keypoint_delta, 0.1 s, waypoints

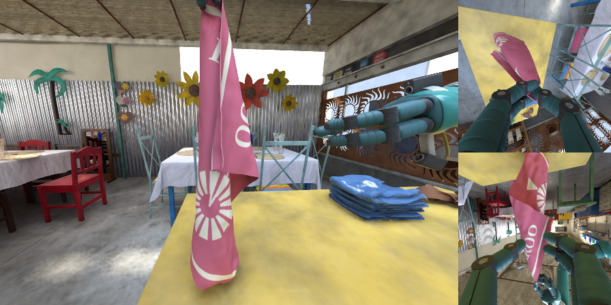R 157 9 237, -96 24 17, -17 1 -98, 27, tips 0 -23 145, 12 22 146, -12 21 146. L -32 -195 266, 22 88 43, -12 -41 90, 0, tips 0 3 146, 12 -1 146, -12 -4 147. Base. Head 0 10. Camera 1098, 0 17 98, 100 0 0

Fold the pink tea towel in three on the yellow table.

R500500500500499504499500495t500500500i500500500m500501500 L500500501500502497499501497t500473483i500520489m500520489 B500500500 E500502
